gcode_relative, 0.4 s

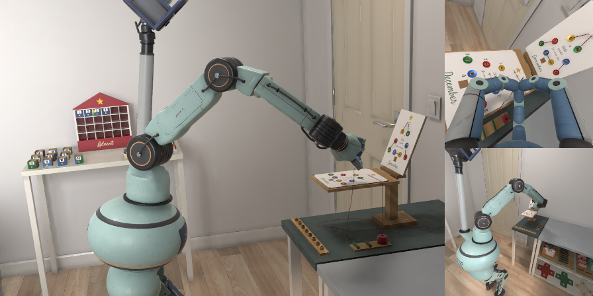R 644 -73 1061, 53 67 -52, 82 -57 10, 0, tips 0 -8 132, 6 4 133, -6 4 132. Base. Camera 228 -1695 1517, -1 97 -24, 100 -1 -7

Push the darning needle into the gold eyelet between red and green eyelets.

G91 G1 X6.3 Y77.1 Z-10.7 A5.0 B-11.3 C8.5 S0.0
